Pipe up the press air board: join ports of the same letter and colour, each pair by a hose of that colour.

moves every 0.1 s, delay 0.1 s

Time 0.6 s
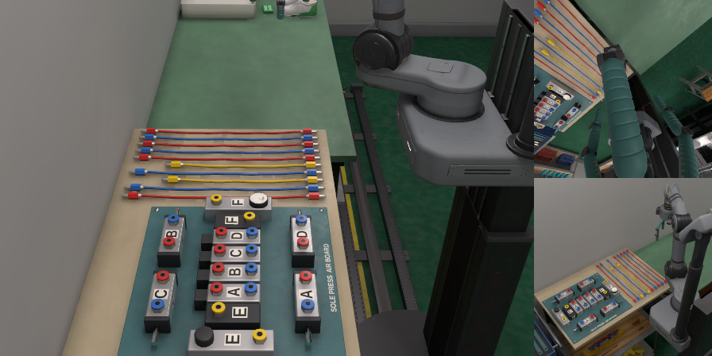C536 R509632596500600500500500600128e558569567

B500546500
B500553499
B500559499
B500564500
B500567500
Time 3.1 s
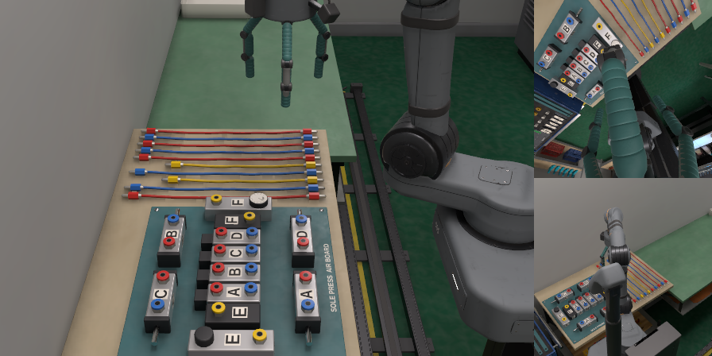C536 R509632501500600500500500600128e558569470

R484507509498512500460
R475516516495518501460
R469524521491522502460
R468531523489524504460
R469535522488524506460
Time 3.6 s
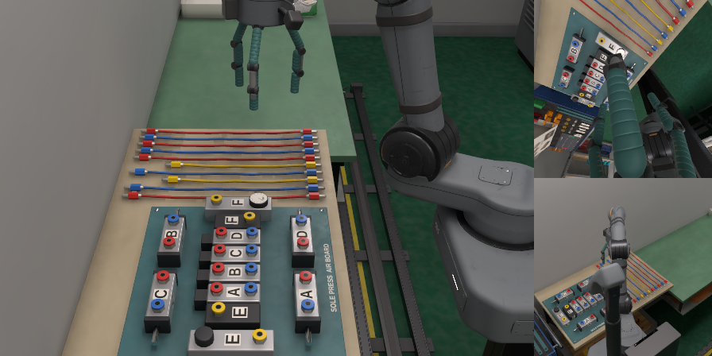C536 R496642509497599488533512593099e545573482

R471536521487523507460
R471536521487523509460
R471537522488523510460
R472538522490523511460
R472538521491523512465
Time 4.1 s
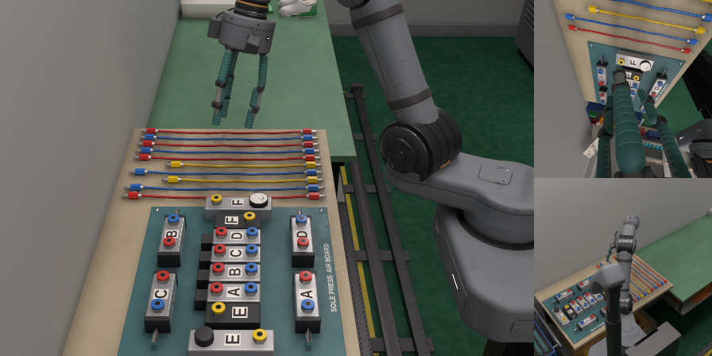C536 R482660519477593471562537569058e538580496

R472537520491523513500
R472538520492524514500
R473538521493524515500
R474538520495524515500
R474538520496524515500
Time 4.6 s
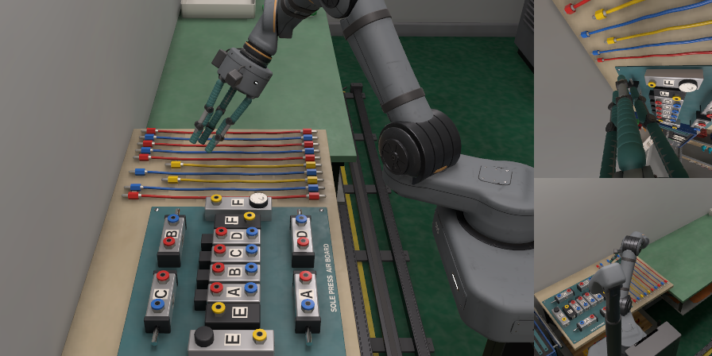C536 R467681530444579474572562531027e535589507

R475538518497523514500
R478537516499522513500
R484532510500519509500
R491524504501514506500
R496513501501508503500
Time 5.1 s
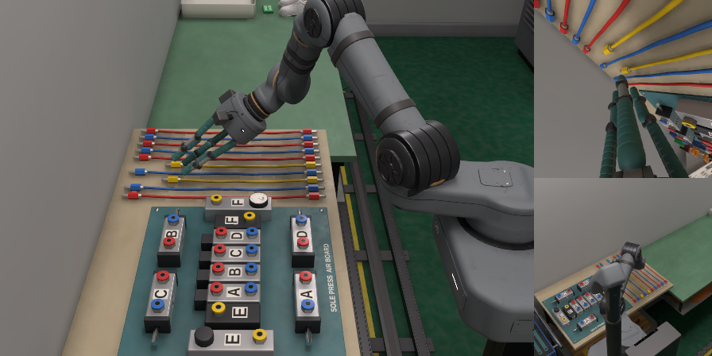C536 R456700537422563495563578502027e530604511

hold
hold
hold
R496504501
R492509502
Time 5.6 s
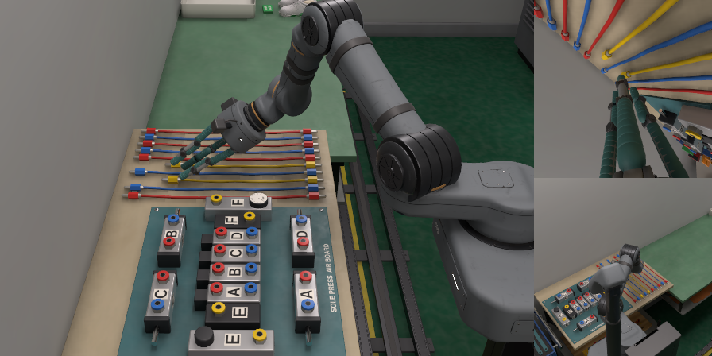C536 R455702538421562500562579500027e529607509

R490511503
R492511504501501500500
R495510502
R497509500500500500473
R499506500
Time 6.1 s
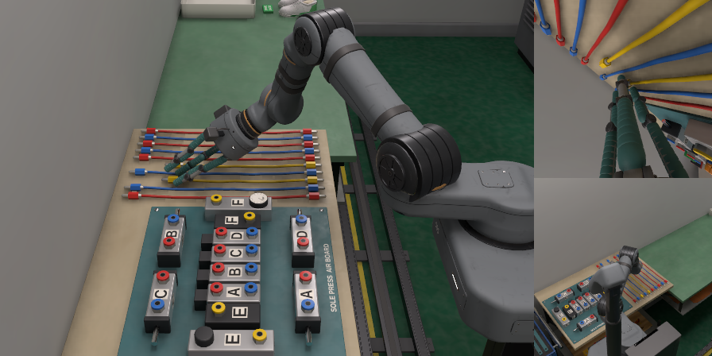C536 R451708539421562500562579500027e526612510

hold
hold
R499502499
R498502499
hold
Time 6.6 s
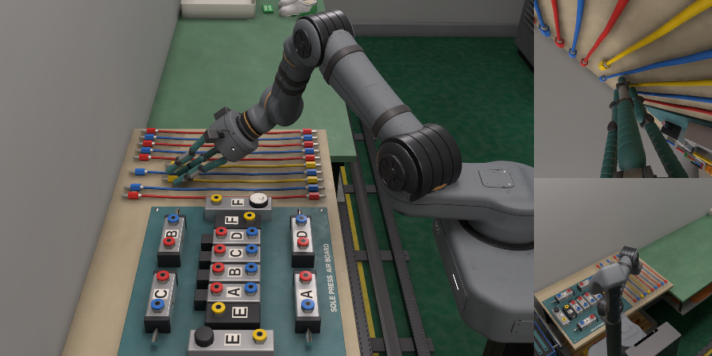C536 R451708539421562500562579500020e526614511

R499500499
R500497499
R501490497
R503483496
R503479496
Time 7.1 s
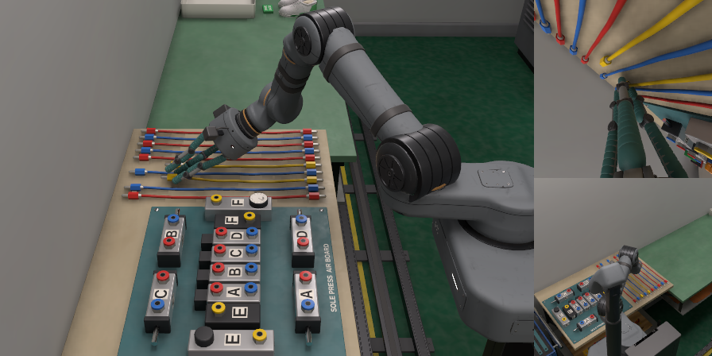C536 R451706538421562500562579500019e526612510

R501479496
R500488497
R500496499
hold
hold
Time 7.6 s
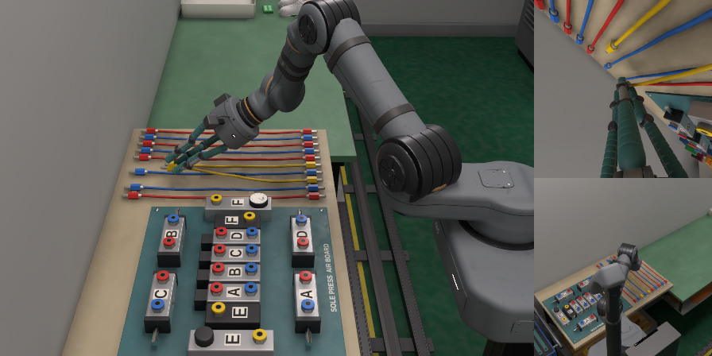C536 R452699537421562500562579500019e528605507

hold
hold
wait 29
R503498492500498496500
R506495482499495493500
R510491470497492488500
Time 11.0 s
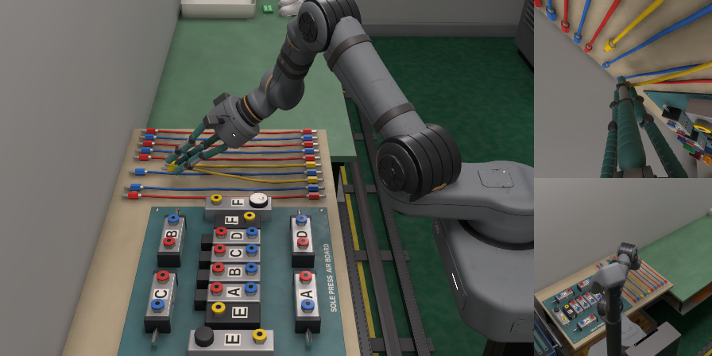C536 R453698535424565498565576501019e528604506

R513489462497489485500
R515488458497487483500
R515488457498487482500
R515488457499487482500
R515488456499486482500
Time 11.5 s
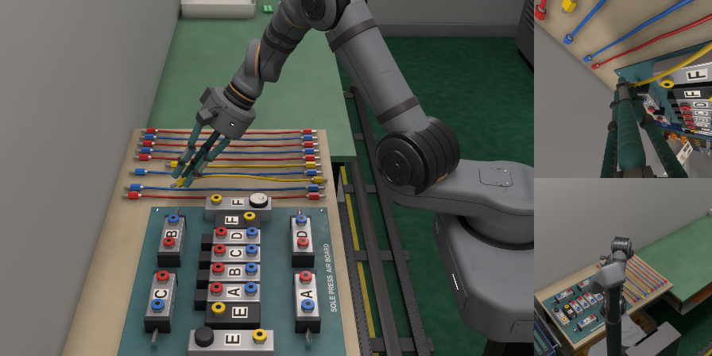C536 R460692514447583482582556514019e527590497

R516489455500486481500
R516489455501486481500
R516489455502485482500
R516489454502485482500
R516489454503485482500
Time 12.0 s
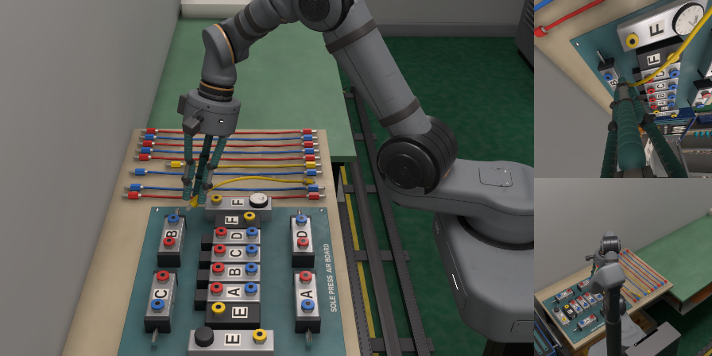C536 R468686490482595475589526537019e524584483

R516490454504485482500
R517491453505485483500
R517492452507485484500
R518493452509486485500
R518495452510487486500
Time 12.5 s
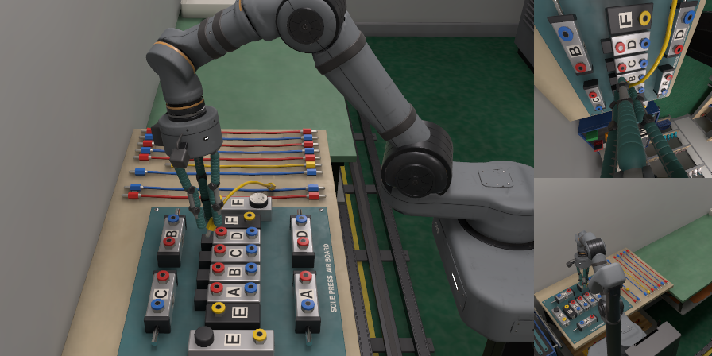C536 R477680465518597485579495561019e517585466

R518498452511488489500
R519501452513489491500
R520503453515491492500
R520504453515492493500
R519506453516493495500
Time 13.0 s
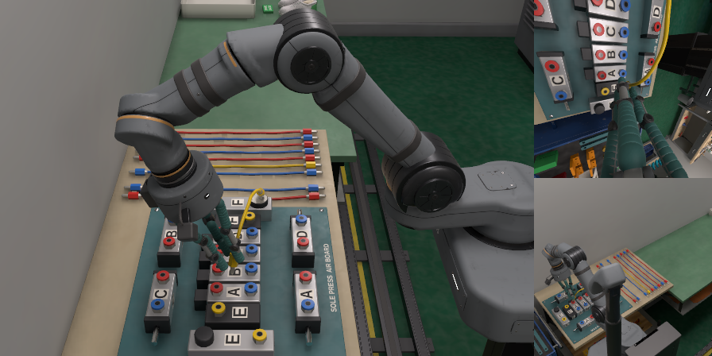C536 R486680440536592514562465571019e513587440

R519507455516493496500
R519508457516494496500
R517510461515495496500
R511515474511497497500
R505517488506499499500
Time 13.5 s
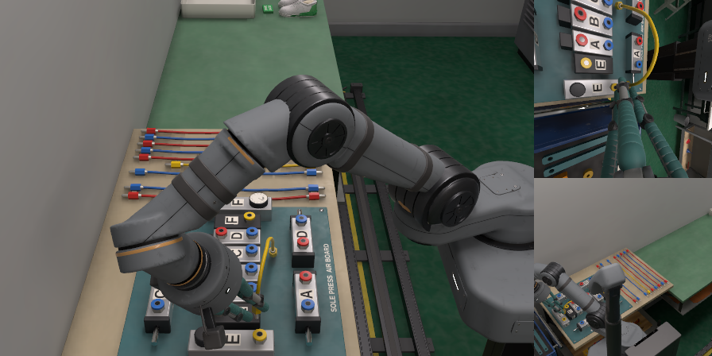C536 R496685417540581544550441563019e513596411

R501511498502500499500
hold
hold
R500500500
hold
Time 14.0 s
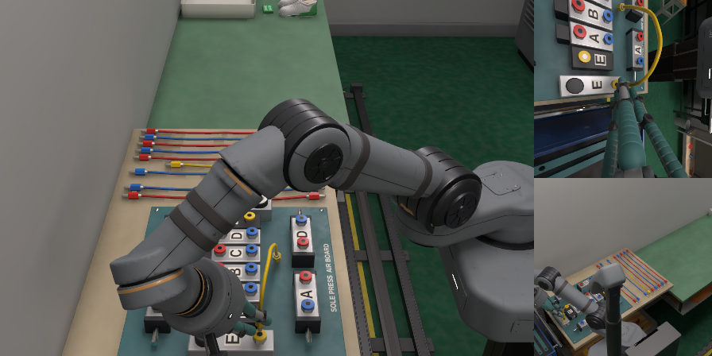C536 R496689415541579547549438561019e511601405

hold
hold
hold
R500503500501500500500
R500506500
R500507500
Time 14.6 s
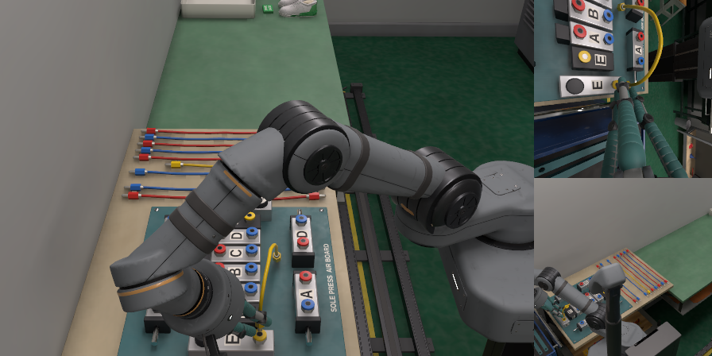C536 R496690415541578547549438561019e511602405

R500508500
R500508500
R500508500
hold
hold
